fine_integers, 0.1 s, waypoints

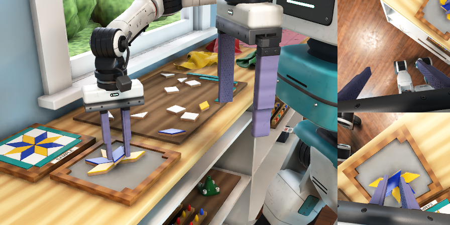R 519 -103 53, -1 0 -100, 100 8 -1, 30. L 340 180 252, 0 0 -100, 0 -100 0, 128. Base. Camera 571 701 485, -20 -90 -39, -97 22 -2
51893,-10301,5268,-21306,-23054,100,3008,34009,18015,25166,-31406,1,-1,12800,0,0,0

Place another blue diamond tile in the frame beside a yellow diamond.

53138,-7488,4768,-21549,-22843,-60,2509,33978,17934,25149,-31416,2,3,12800,-38,-10,1
